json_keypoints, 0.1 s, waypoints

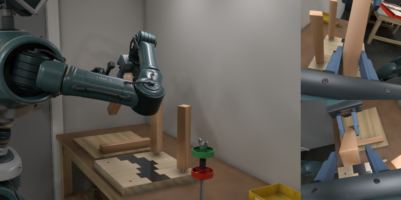R 445 64 324, -2 70 -72, 100 2 -2, 58. L 442 155 246, 1 -96 -27, -100 -1 1, 34. Base. Camera -153 -1319 549, 44 88 -20, 89 -45 0
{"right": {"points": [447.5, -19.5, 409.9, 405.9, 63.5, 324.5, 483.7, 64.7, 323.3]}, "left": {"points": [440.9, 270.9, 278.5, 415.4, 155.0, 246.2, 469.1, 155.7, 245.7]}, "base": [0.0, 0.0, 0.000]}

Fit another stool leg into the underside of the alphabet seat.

{"right": {"points": [446.0, 3.3, 387.5, 404.7, 86.5, 302.1, 482.5, 87.6, 301.0]}, "left": {"points": [440.4, 270.8, 279.6, 431.9, 155.3, 246.5, 451.9, 155.6, 246.4]}, "base": [0.4, 0.0, 0.000]}
